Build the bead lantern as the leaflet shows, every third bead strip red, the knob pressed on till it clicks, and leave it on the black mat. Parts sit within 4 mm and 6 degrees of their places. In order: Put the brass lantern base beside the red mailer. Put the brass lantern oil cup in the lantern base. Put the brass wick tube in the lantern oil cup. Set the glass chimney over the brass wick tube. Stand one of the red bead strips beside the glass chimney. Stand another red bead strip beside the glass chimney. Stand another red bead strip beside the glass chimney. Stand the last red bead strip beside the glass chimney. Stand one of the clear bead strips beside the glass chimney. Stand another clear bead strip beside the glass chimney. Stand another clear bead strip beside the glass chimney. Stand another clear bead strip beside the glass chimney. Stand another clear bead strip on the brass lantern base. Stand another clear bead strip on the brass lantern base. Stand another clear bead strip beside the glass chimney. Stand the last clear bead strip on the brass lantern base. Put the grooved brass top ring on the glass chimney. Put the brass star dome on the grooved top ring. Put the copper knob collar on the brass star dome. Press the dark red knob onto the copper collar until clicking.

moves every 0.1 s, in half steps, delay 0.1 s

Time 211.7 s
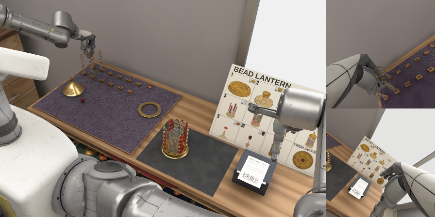C541 R580653395500600500549500587104t509490633i525612635m506613635r489613631e544600289 L415697568501600500450501413000t517459633i519443635m507453572r489456564e344609489

Lt502477490i503524488m500500497r500499498
L502496493500502500500t502477490m500499498
L514492479500508500500t502477490m500499498r500498499
L533486460500514500500t503477490
L557480435502522499500t503477490
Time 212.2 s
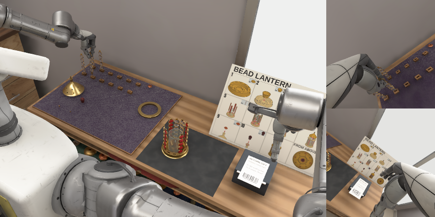C541 R580653395500600500549500587104t509490633i525612635m506613635r489613631e544600289 L416697567500600500448500414000t517459634i518443635m507452568r489454561e344609489

L576474416502530499500t502477490e509480497
L584470405501536497500t503477491e516476497
L590470401499536498500t503477491e523476499
L589470399499536498500t503477490e528478501
L591470398499538498500t503477490e537476503
